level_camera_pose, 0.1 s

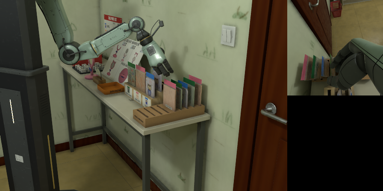R 119 401 1497, 50 74 44, 16 43 -89, 23, tips 18 26 149, 27 68 150, 5 67 150, -13 49 80. Base. Camera 1472, 0 34 94, 100 1 0
R530600624550574544516543411023t500500500i500500500m500500500r500500500 B500500500

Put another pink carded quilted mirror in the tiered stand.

R530602621560576525489539409022t500499500i500500501
